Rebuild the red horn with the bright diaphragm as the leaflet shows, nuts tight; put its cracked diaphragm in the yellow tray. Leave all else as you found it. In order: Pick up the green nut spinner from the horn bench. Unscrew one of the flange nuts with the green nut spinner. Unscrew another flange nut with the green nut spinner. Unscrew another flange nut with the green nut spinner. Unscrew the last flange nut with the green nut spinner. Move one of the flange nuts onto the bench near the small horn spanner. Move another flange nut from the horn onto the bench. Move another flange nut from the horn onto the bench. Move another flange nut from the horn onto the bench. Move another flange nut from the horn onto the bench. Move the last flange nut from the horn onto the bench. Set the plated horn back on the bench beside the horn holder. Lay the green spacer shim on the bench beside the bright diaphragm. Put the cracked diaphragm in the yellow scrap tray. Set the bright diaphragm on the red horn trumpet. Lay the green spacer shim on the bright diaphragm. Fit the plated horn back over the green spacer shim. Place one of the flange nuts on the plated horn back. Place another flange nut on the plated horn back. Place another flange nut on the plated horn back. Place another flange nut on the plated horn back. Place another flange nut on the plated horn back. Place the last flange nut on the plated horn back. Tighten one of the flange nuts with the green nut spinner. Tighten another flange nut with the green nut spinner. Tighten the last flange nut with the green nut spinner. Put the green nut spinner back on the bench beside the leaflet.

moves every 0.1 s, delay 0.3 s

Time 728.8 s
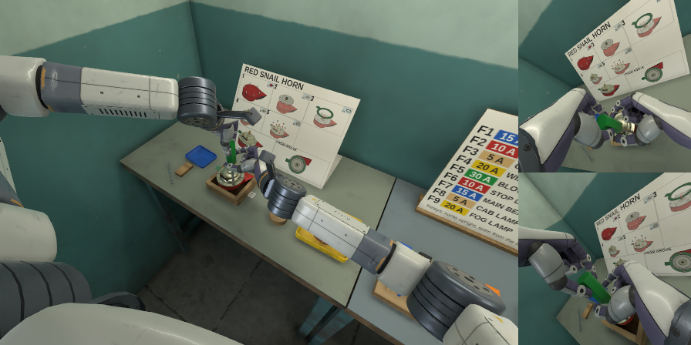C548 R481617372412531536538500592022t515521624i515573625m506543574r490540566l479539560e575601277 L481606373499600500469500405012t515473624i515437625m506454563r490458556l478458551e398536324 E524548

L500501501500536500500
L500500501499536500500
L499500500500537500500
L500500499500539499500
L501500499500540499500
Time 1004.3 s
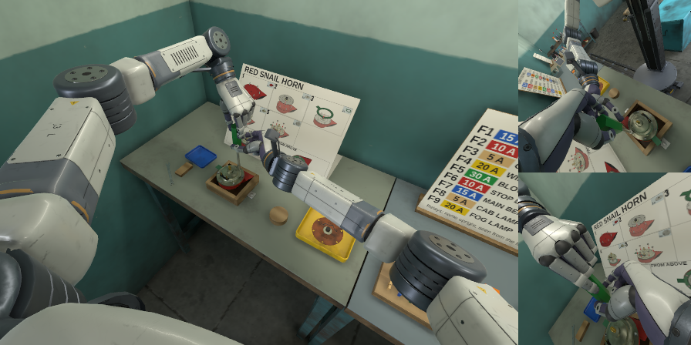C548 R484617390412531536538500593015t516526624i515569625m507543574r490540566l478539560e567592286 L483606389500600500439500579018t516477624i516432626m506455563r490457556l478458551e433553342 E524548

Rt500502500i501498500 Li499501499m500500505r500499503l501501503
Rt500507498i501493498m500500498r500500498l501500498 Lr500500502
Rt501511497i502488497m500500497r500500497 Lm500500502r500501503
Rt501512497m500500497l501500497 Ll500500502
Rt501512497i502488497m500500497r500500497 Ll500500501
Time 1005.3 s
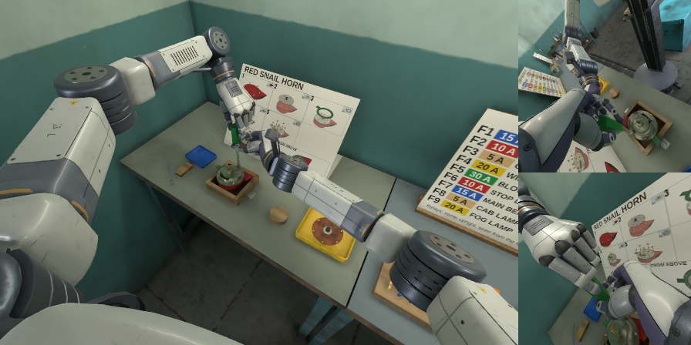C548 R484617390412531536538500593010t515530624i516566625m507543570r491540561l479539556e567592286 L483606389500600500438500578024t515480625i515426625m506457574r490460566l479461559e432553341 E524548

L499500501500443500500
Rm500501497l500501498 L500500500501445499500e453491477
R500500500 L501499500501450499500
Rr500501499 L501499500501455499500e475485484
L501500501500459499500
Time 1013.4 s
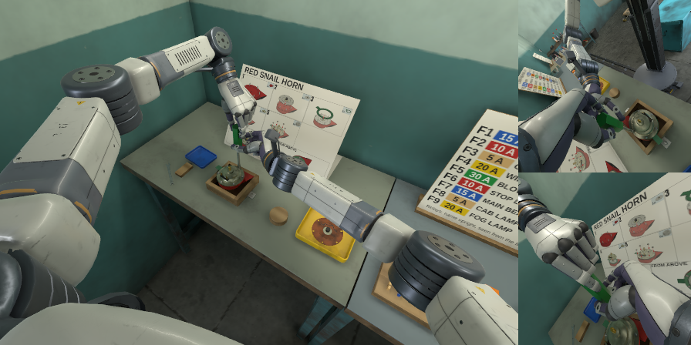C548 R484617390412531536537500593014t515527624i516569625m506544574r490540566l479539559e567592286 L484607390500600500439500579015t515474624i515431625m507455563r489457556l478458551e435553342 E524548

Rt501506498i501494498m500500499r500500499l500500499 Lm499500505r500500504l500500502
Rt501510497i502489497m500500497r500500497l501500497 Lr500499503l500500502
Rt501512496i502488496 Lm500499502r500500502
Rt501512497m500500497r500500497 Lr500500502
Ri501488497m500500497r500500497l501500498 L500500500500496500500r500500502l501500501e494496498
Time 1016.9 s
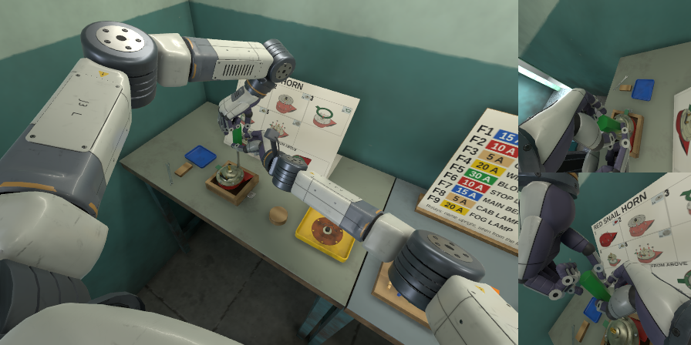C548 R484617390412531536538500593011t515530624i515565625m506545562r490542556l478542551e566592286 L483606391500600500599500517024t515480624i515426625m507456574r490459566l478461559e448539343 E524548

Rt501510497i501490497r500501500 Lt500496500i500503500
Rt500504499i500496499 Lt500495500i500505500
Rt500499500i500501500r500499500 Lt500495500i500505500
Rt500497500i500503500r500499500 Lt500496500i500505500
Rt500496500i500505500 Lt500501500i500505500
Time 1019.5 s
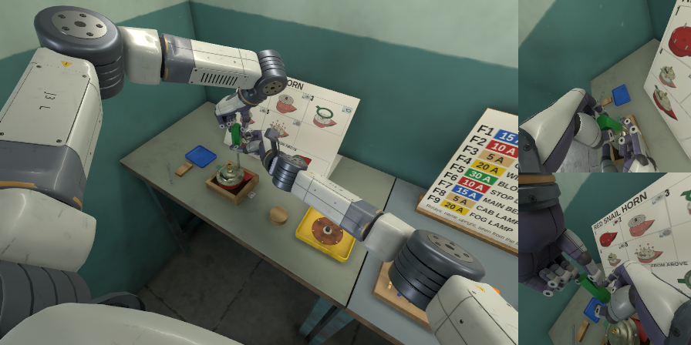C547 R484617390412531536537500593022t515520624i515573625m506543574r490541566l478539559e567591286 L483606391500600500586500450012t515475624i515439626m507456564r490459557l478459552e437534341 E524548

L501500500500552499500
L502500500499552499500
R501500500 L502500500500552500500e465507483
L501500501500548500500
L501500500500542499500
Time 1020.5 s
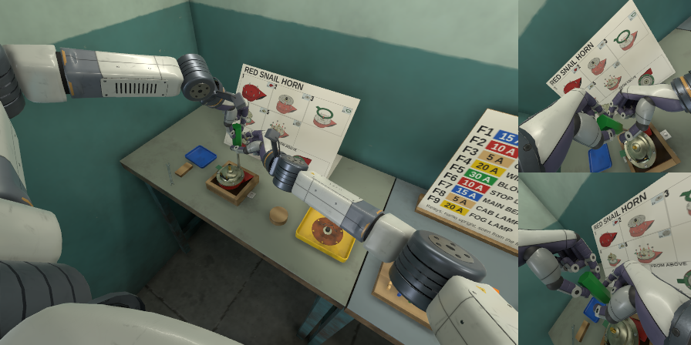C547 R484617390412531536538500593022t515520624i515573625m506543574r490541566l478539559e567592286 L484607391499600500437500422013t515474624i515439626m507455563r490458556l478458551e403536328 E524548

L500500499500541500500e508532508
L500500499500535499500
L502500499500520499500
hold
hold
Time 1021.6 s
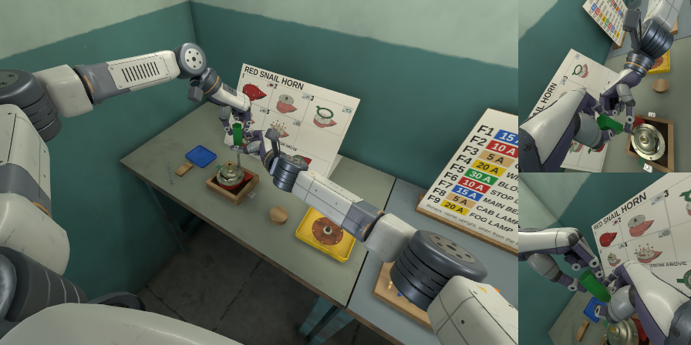C547 R484617390412531536538500593022t515520624i515573625m506543574r490541566l478539559e567592286 L485606391500600500401500486013t515474624i515439626m507455563r490458556l478458551e406550331 E524548

Rt500504500i500496500 Lt500504500i500496500
Rt500504500i500496500 Lt500509499i500488499m500500502r500501502l500501501
Rt500504500i500496500 Lm500501505r500500504l501502503
Rt500504500i500496500 Lt500503500i500493500m499501506r500501503l501502506
Rt500502499i500497499r500500499 Lt500498500m499500506r500501506l500501504
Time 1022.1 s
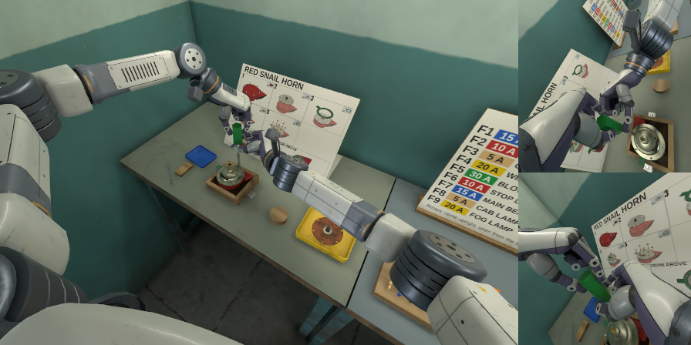C547 R484617390412531536538500593015t515526624i515569625m506543574r490541566l478539559e567592286 L485606391500600500401500486016t515477625i515436626m507455563r490458556l478458551e406550331 E524548

Rt501507498i501493498m500500498r500500498l501500499 Lm500500506
Rt501512497i502489497m500500497r500500497l501500497 Lt500498500m500501505r500501504l500500502
Rt501512497i502489497m500500497r500500497 Lr500500502
Rt501512497i502488497m500500497r500500497l501500497 Lr500500502
Rm500500497r500500497 L500500500500496500500l501500501
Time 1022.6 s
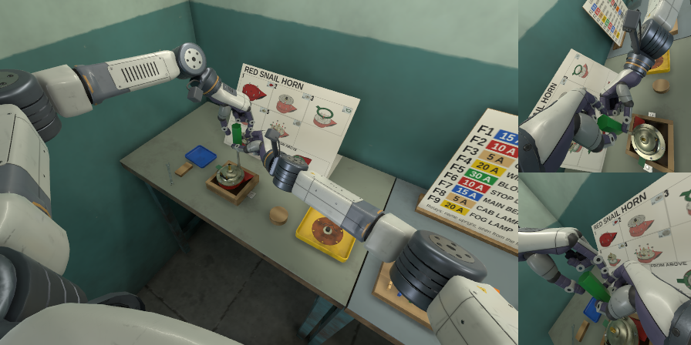C548 R484617390412531536538500593011t515528624i515566625m507543573r490541566l479539559e567592286 L485606391500600500401500486026t515481624i515425626m506456571r490460563l478460556e406550331 E524548

Rm500500497r500500497l500500498 L499500500500487500500l501500501
Rm500500497r500500497l500500498 L498500500500477500500
L498499500500469500500l500501501
R499500500m500500497r499501497l500501498 L499499500500464500500
L499500500500462500500
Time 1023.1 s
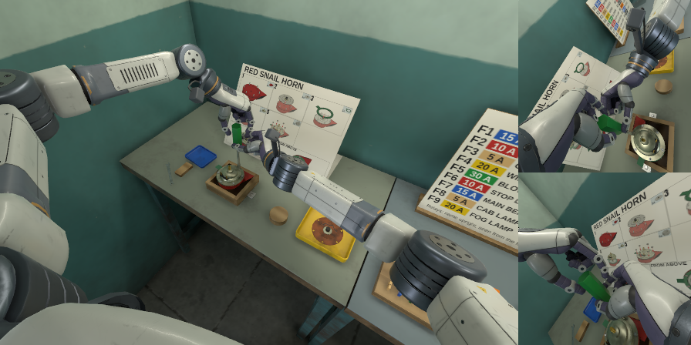C548 R484617390412531536537500593010t515529624i516565625m507544568r491540561l479540555e567592286 L485606391500600500402500479024t515481624i515425626m506457574r490460566l479460558e404549330 E524548

R499500501 L500501500500462500500e498489498
Rm500501498r500501499l500501499 L499500501500462500500
L499499501500459500500
L499500501500454500500
Rm500501499r500501499 L499499501501450500500
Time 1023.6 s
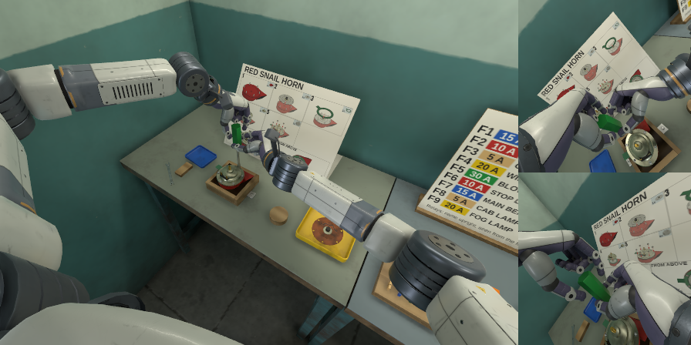C547 R484617390412531536538500593010t515529624i516565625m507544565r490541557l479541552e567592286 L484607391500600500433500426024t515481624i515425626m506457574r490460566l478461559e400545327 E524548

L499500501501446501500
L499500501500445501500
R500500500 L500500500499445500500e544501521
L500500500500454500500
L500501499500475501500
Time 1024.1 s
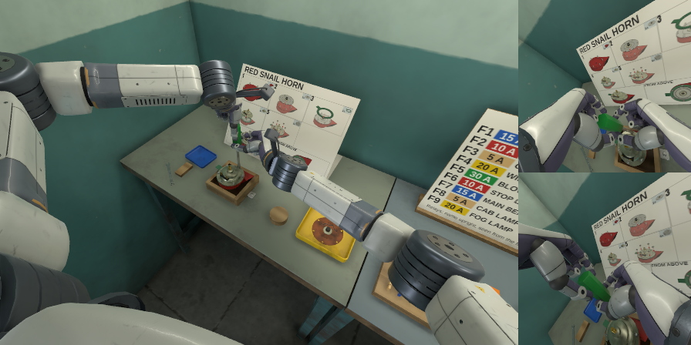C547 R484617390412531536538500593011t515529624i516565625m507545563r490542556l478541551e567592286 L483606391500600500508500400024t515481624i515425626m506457574r490460566l478461559e409544332 E524548

L499501499499492501500
hold
hold
hold
hold
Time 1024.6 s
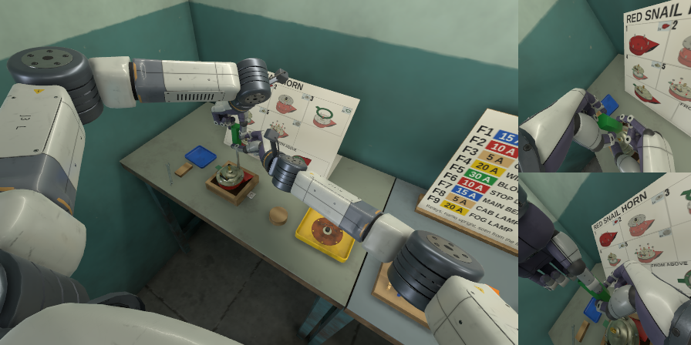C548 R484617390412531536538500593011t515529624i516565625m507545562r490542556l478541551e566592286 L483607391500600501563500423024t515481624i515425626m506457574r490460566l478461559e423545339 E524548

Rt501507498i501494498 Lt500496500i500507499
Rt500501500i500499500
Rt500498500i500502500 Lt500496500i500506500
Rt500496500i500504500 Lt500496500i500504500
Rt500493500i500506500m500499502r500499502l500499501 Li500504500
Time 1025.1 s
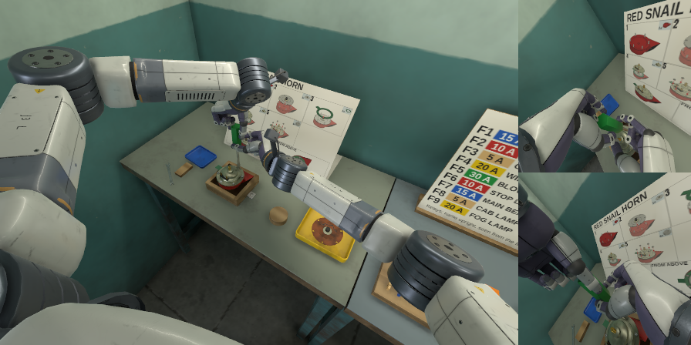C548 R484617390412531536538500593011t515529624i516565625m507545562r490542556l478541551e566592286 L483607391500600500564500423023t515480624i515427626m506457574r490460566l478461559e423545339 E524548

Rm500498506 Lt500496500i500505500
Rm500498507r500498506l501498505 Lt500496500i500505500
Rm500499507r500499504l500500504 Lt499500500i500501500
Ri499500500m500500506l500499503 Lt500496499i500505498
Rr500500502l500500502 Lt500491498i501509497m500500497r500500497l501499498
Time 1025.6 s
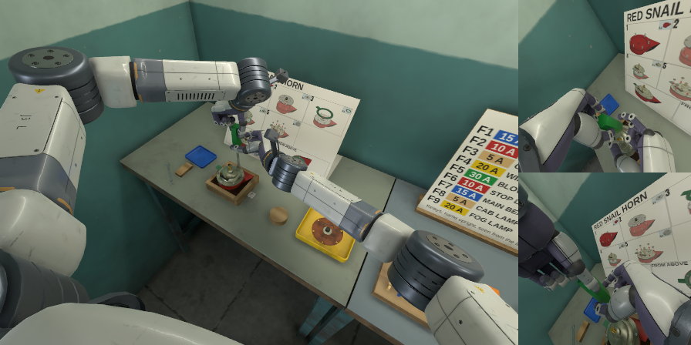C548 R484617390412531536538500593019t515523624i516571625m507545564r490542557l478541552e566592286 L483607391500600500564500423014t515475624i515434625m506457574r490460566l478461559e423545339 E524548

Rr500500502 Lt501487496i502512496
Rr500500502l501500502 Lt501487497m500500497r500500497l501499497
Rr500500502 Lt501487497i502512497m500500497r500500497
Rr500500502l500500502 Lm500500497l501500498
Rr500500502 Lm500500497r500500497l500500498
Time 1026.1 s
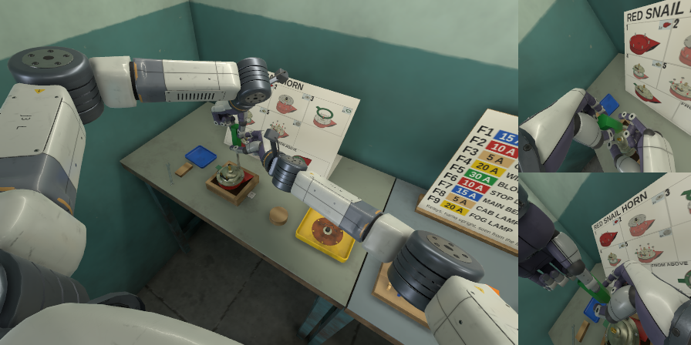C548 R484617390412531536538500593022t515521624i515573625m507543573r490540563l478540557e566592286 L483607391500600500564500423011t515473624i515437625m506457572r490460564l479460558e423545339 E524548

Lm500500497l500500498
R502500499 L500500500500502500500m500500497r500499497l500500498
R506500497 L500500500500505500500
R512500495 L500500500500507500500m500500497r500499498l500499498
R518500493 L500500500
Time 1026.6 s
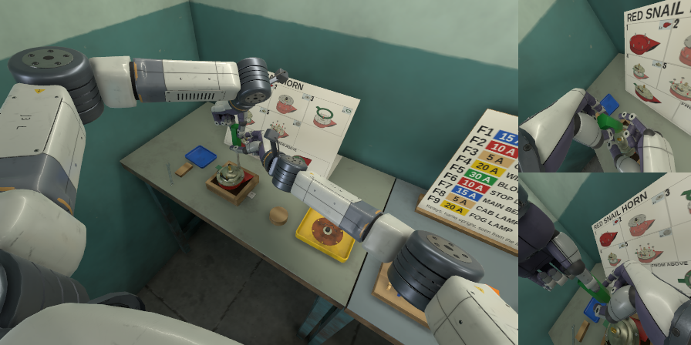C548 R484617390412531536538500593022t515521624i515573625m507543574r490540566l478540559e566592286 L483607391500600500564500423011t515473624i516437625m506457567r490460560l479460554e423545339 E524548

R522500491
R524500491 Lm500498499r500499499l500499499
R521500492
R516500494
R509500496 Lr500499499
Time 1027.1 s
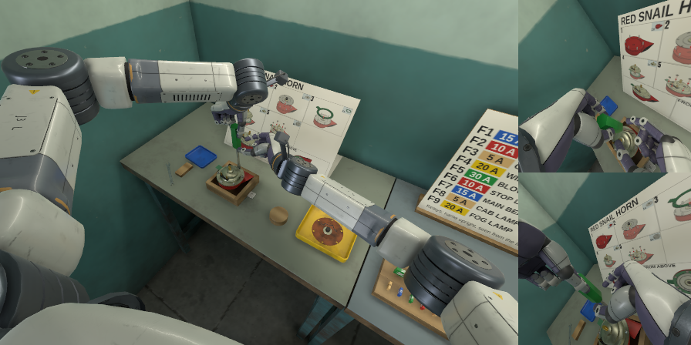C548 R491617387412531536538500593022t515521624i515573625m507543574r490540566l478540560e574593283 L483607391500600500558500419011t515473624i516437625m506457563r490459557l478459552e421545338 E524548

R504500498
hold
hold
hold
hold
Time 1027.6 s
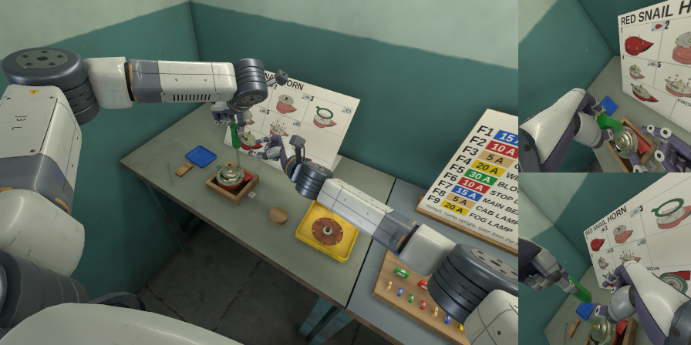C548 R498617384412531536538500593022t515521624i515573625m507543574r490540566l478540560e581593281 L483607391500600500558500419012t515473624i516437625m506455563r490458556l478458551e421545338 E524548

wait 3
L500500500500510500500t502485496i502514495
L500500500500521500500t502483495i502517494e483497493
L499500500500536500500t502482495
R500500499 L500500500500548500500
L500500500500554500500e461502479
L501500500500552499500
R501500500 L501500500500534499500
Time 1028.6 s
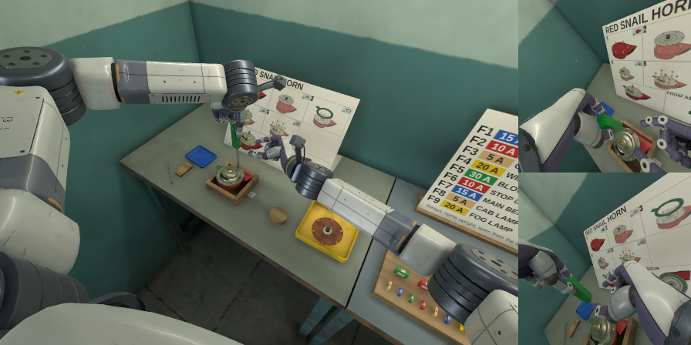C548 R498617384412531536537500593022t515521624i515573625m507543574r490540566l478540560e581593281 L483607391500600500534500406012t516473624i515437625m506455563r490457556l478458551e415544335 E524548

L501500500501514499500
L501500500t498482494i503517494
hold
hold
L500500500500493500500t496483495i503518494
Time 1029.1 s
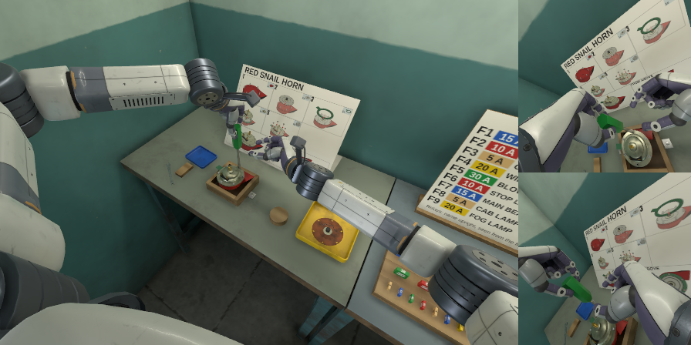C548 R498617384412531536537500593022t515521624i515573625m507543574r490540566l478540560e582593280 L483607391500600500467500406011t519472624i515437625m506455563r490457556l478458551e402546328 E524548

L500499500500487500500
L501499500500487500500
L501498500500490500500e507495504
L500496500500494500500
L500493500
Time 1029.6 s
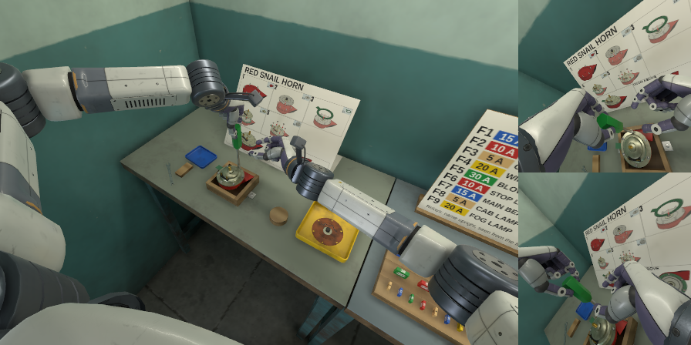C548 R498617384412531536538500593022t515521624i515573625m507543574r490540566l478540560e582593280 L483607391500600501476501403011t517472624i515437625m506455563r490457556l478458551e403546329 E524548

L500488500
L500485500
L500488500
hold
Lt503483495
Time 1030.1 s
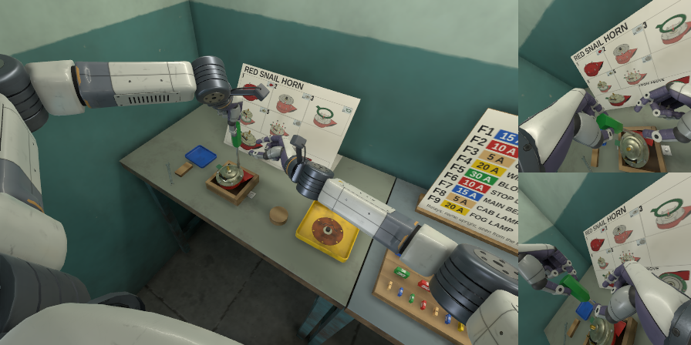C548 R498617384412531536538500593022t515521624i515573625m507543574r490540566l478540560e582593280 L483604391500600500485500401011t514472624i515437625m506455563r490457556l478458551e405543330 E524548

hold
hold
Rt500499500i500502500m499500501
Rt500492502i501510502m499501512
Rt500480501i503521501m498512533
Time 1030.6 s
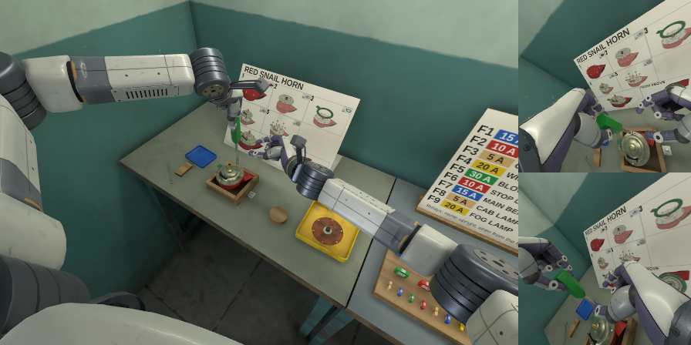C548 R498617384412531536538500593022t515521624i515573625m507543574r490540566l478540560e582593280 L483601391500600501485501401011t514472624i515437625m506455563r490457556l478458551e404543329 E524548

Rt500473499i506527499m498542547
Rt500476497i506520498m500554538
Rt500485497i506512497m502548516
Rm502527502
Ri502503499
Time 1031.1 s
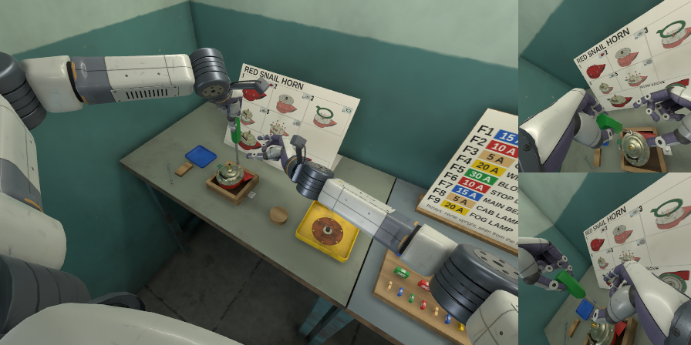C548 R498617384412531536538500593057t515503626i518594627m504556609r490540566l478540560e582593280 L483601391500600500485500401011t514472624i515437625m506455563r490457556l478458551e404543329 E524548

hold
hold
hold
R505499498501501500500t500513502i500493501m500493500
R511498496503501499500t500518502i500488501m500488500
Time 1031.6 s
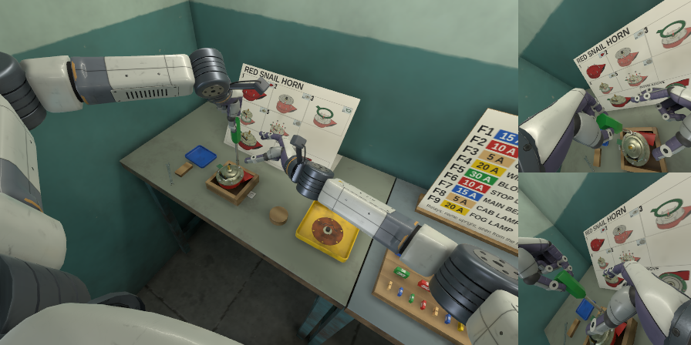C548 R498617384412531536538500593096t515488623i524604625m506606625r490540566l478540560e582593280 L483601391500600500485500401011t514472624i515437625m506455563r490457556l478458551e404543329 E524548

R518494495507503495500t500516501i500490500m500488500
R522489495513505492500t500512500m500488500e509518482 Lt503483495
R524483495520508488500t500512500i500493499m500488500e502529475
R524478495525511484500t500508500i500490500m500488500e491538470
R522474494529513480500t500506500i500489500m500490500e481541468
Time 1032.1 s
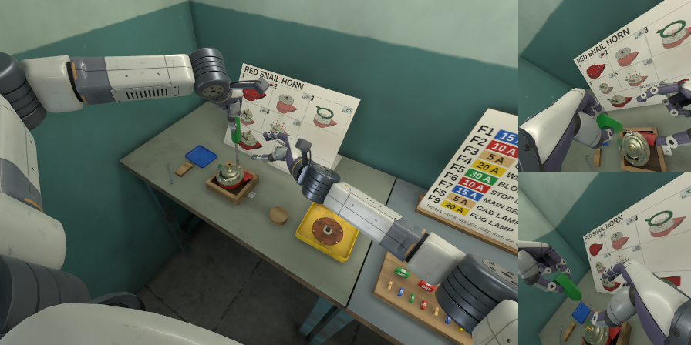C548 R503615383414532541540492591072t515505625i523592626m506594625r490540566l478540560e585595277 L483601391500600500485500401011t514472624i515437625m506455563r490457556l478458551e404543329 E524548

R519473492530514479500i500495500m500495500e473540469
R517474489529514477500i500496500m500497500e473534471
R515474486528515476500i500499500e486520479
R512473482528515475500i500498500e500508487 L500497500
R508473478528515474500t500505499i500497499m500497499e509502492 L500494500
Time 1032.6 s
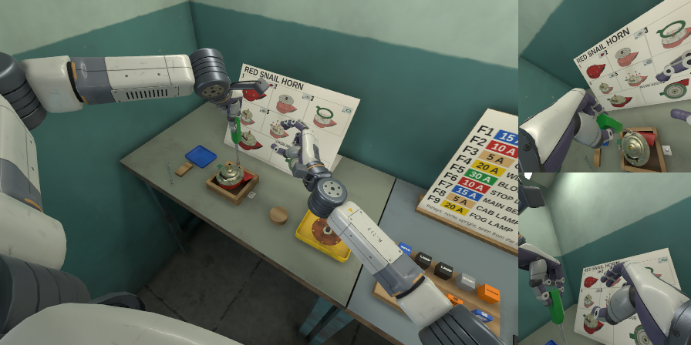C548 R516603381436530571545440566049t515516625i523581626m506579626r490540566l478540560e580612264 L483601391500600500485500401011t515472624i515437625m506455563r490457556l478458551e404543329 E524548

R505475474527516473500t500500499i500498500m500499500 L501488499500501500500
R501477472526516472500t500499500 L501482498500503500500
R497480471525516470500m500501500 L502476495500508500500
R494482471523516469500 L503473492500514500500
R490486470522516468500 L506472487500522500500
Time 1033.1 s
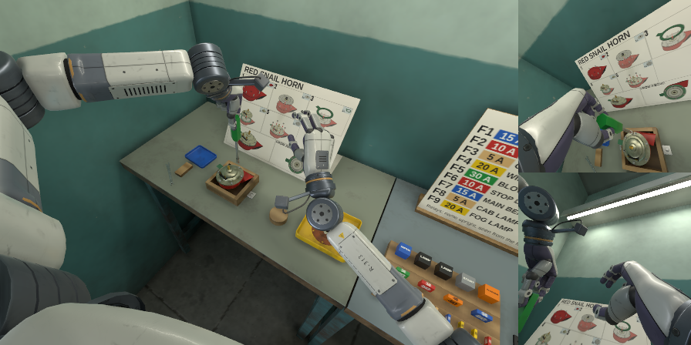C548 R522589371471511595518403517044t515518624i523577625m506576625r490540566l478540560e580618256 L483598391500600500484500401011t515472624i515437625m506455563r490457556l478458551e404542329 E524548

R488490470521515468500 L509472482500529500500
R484495470520515467500 L511477476499535500500
R482498472519515467500 L513483472499538499500e490498492
R480504474518515466500 L514491469500538499500e494500495
R479508477516515465500 L516496466500538499500e497503498
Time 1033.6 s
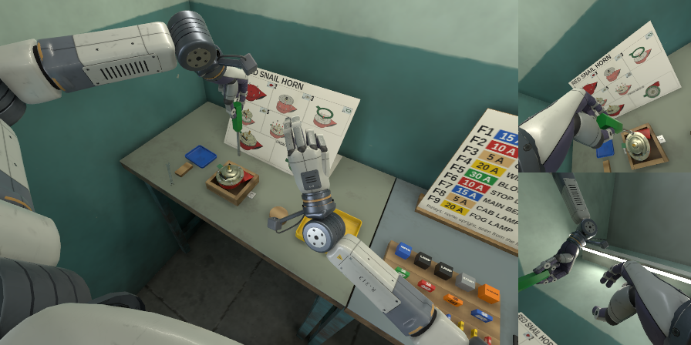C548 R519580356496480598462409481046t515516624i523577626m506577625r490540566l478540560e586617253 L486584384500600500450500413011t515472624i515437625m506455563r490457556l478458551e400540326 E524548

R479514479515514464500 L517499464500538500500e501502501
R479517481513513464500 L517500464499538500500
R481519484511513467500 L516500467499535500500
R483518488509511471500e504501493 L514500471499531500500
R487516492507508477500 L510501478499524500500
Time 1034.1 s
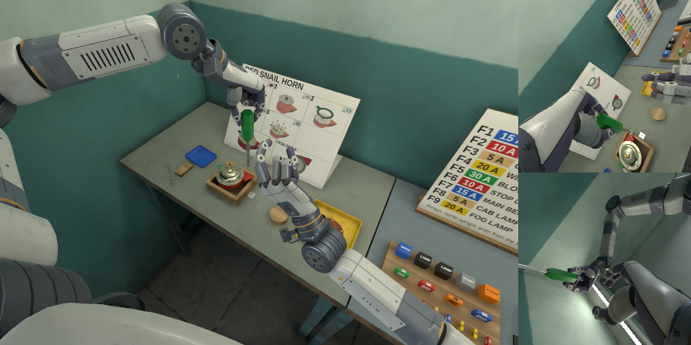C548 R509583342500452588413457477046t515516624i523577626m506577625r490540566l478540560e590617249 L494581367501600500407501463011t515472624i515437625m506455563r490457556l478458551e397540324 E524548

R492511495504505484500 L506501486499516500500
R496506497502502492500 L504501493500508500500
R499502499 L501500497
hold
hold
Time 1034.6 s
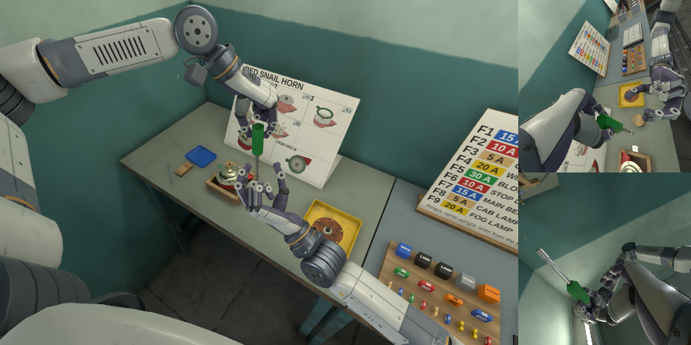C548 R501591337491443582401499489046t515516624i523577626m506577625r490540566l478540560e591618245 L500581356501600499400501506011t515472624i515437625m506455563r490457556l478458551e401541327 E524548

hold
R499500505
R499500511
R498499518500500501500
R497500523
R497500524
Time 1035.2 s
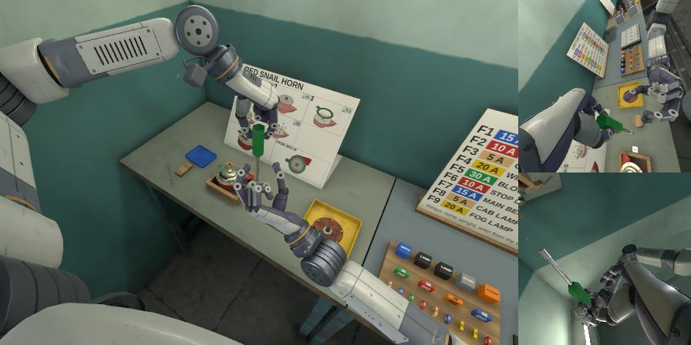C547 R501591338491442581401500488046t515516624i523577626m506577625r490540566l478540560e592618246 L500581355501600499400501507011t515472624i515437625m506455563r490457556l478458551e402541327 E524548

R497501522
R498500520e496489519
R498500517e499488519
R499500513e499490514
R499500508e498495508
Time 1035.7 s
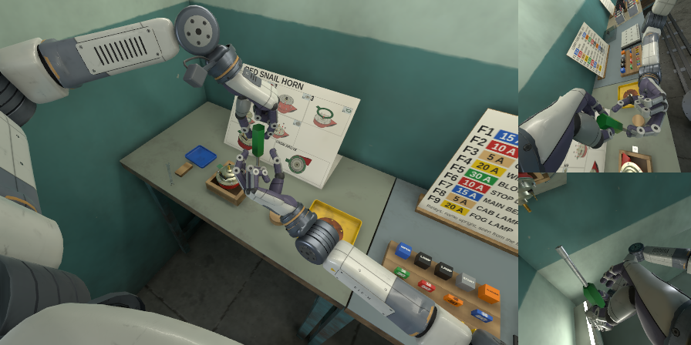C548 R500591349491442581401499488046t515516624i523577626m506577625r490540566l478540560e589615255 L500581355500600499400501507011t515472624i515437625m506455563r490457556l478458551e402541327 E524548

R500500504
hold
hold
hold
Rt500505500i500494500m500496500
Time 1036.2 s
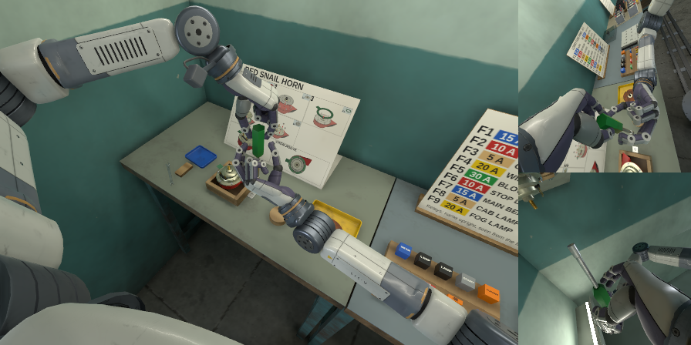C548 R499591355491442581401499488046t515516624i523577626m506577625r490540566l478540560e588611261 L500581355501600499400501507011t515472624i515437625m506455563r490457556l478458551e402541327 E524548

hold
Rt500505500i500494500m500496500
Rt500504500i500494500m500496500
Rt500504500i500494500m500496500
Rt500504500i500494500m500496500
Rt500504500i500494500m500496500
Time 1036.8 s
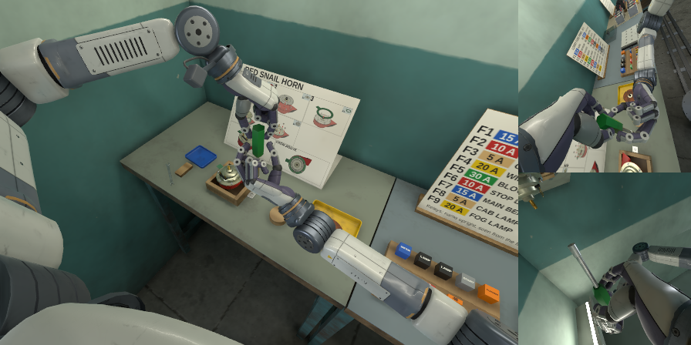C548 R499591355491442581401499488036t515521624i523571626m506573625r490540566l478540560e588611261 L500581355501600499400501507011t515472624i515437625m506455563r490457556l478458551e402541327 E524548

Rt500504500i500494500m500496500
Rt500504500i500499499m500496500
Rt500500499m500496500
Rt501508498i499493498m500497499
Rt502525492i498484496m500490496r500500497l501500498
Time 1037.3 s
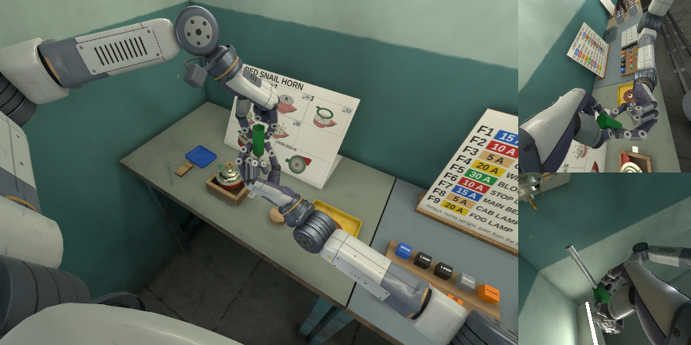C548 R499591354491442581401499488024t515526625i524564626m506567625r490540566l478540560e588611261 L500581356501600499400501507011t515472624i515437625m506455563r490457556l478458551e402541327 E524548

Rt504539483i497477492m499483491
Rt505542479i496476490m499481490r500500497l501500497
Rt506542479i495475489m499480490r500500497
Rm500481491r500500497l501500498
Rr500500497l500500498
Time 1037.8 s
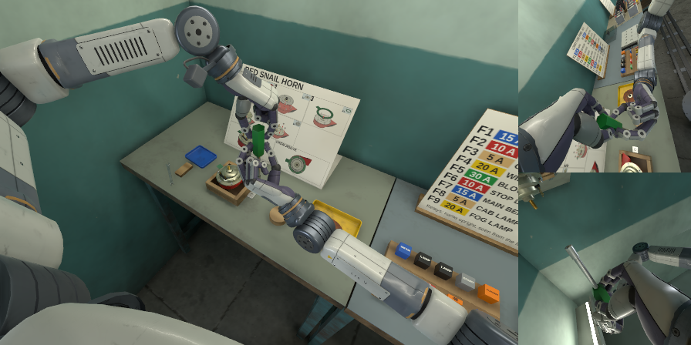C548 R499591355491442581401499488020t515528624i525562626m506565624r490540564l479540558e588611261 L500581355501600499400501507011t515472624i515437625m506455563r490457556l478458551e402541327 E524548

Rm500482492r500500497l500500498 Lt504482495i503517494
hold
Rr500501497l500501498 Lt504485496i502512496
Lt501495499i500504499
Lt500501500i500499500
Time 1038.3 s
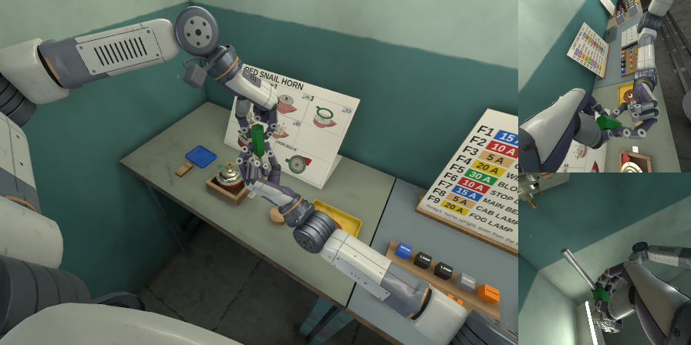C548 R499591354491442581401499488019t515528624i531560625m506564624r490540559l479540554e588611261 L500581356501600499400501507012t514473624i516438625m506455563r490457556l478458551e401541327 E524548

Rt507543478i488477489r499501499l500501498 Lt500503500i500497500
Lt501504499i500495500
Lt502512499i500484500m500502503r500500503l501502502
Rt508542478i488476488m499481491r500502499 Lt502512499m500501506r500501504l500501503
Lt501507500r500502507l501502506
Lt500500501m500500506r500501504l500500504
